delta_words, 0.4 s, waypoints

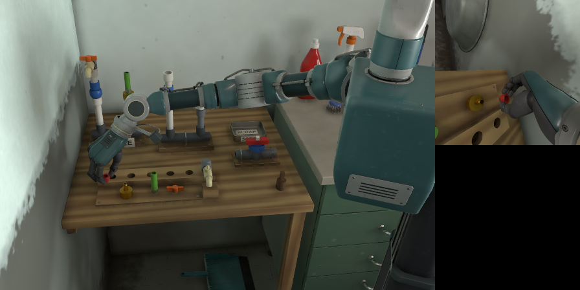R -294 720 941, -19 97 16, -64 0 -77, 18, tips 15 30 124, 24 62 125, 6 63 125, -9 40 59, -21 40 54. Base. Camera 793, 2 54 84, 100 -3 0

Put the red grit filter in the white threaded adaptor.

R right 77 up 36 away 49 cw 4 close 14t500511497i499495499m500495498r500501497l500500499 B500500500
